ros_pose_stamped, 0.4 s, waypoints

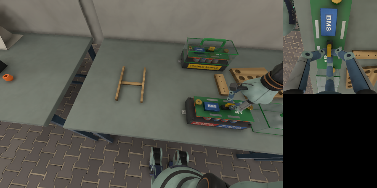R 293 -144 984, -2 6 -100, 88 -47 -4, 7, tips 0 -14 146, 8 5 146, -9 5 146. Base. Camera 45 218 1417, 50 6 -86, 12 -99 0
pose: {position: {x: 0.2933, y: -0.1437, z: 0.9839}, orientation: {x: -0.856, y: -0.516, z: -0.010, w: 0.031}}
gripper: {position: 0.0067}
thumb: {thumb_x: 0.0000, thumb_y: -0.0138, thumb_z: 0.1460}
index: {index_x: 0.0080, index_y: 0.0051, index_z: 0.1464}
middle: {middle_x: -0.0094, middle_y: 0.0053, middle_z: 0.1460}
base: {forward: 0.0000, left: 0.0000, turn_left: 0.000}

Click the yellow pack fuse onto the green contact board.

pose: {position: {x: 0.2932, y: -0.1432, z: 0.9757}, orientation: {x: -0.856, y: -0.516, z: -0.010, w: 0.031}}
gripper: {position: 0.0357}
thumb: {thumb_x: 0.0000, thumb_y: 0.0162, thumb_z: 0.1250}
index: {index_x: -0.0281, index_y: -0.0170, index_z: 0.1093}
middle: {middle_x: 0.0256, middle_y: -0.0137, middle_z: 0.1130}
